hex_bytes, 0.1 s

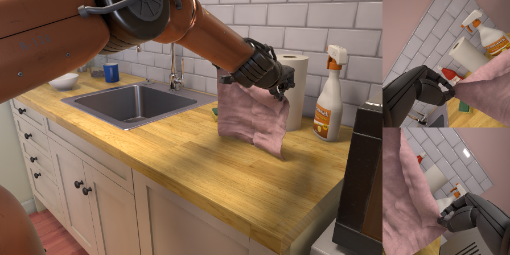R 219 213 732, 32 86 39, 56 -51 66, 0, tips 13 33 103, 14 46 104, 6 38 53, -8 36 47. L 78 159 873, 27 92 27, -65 38 -65, 0, tips 13 -33 103, 14 -46 103, 6 -37 55, -9 -35 48. Camera 385, -1 37 93, 100 2 0

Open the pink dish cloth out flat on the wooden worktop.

81374080F8CE80D7FFFFF8008008008008008008008008008008008008038C081C79F8097FDFFF800800800800800800800800800800800800
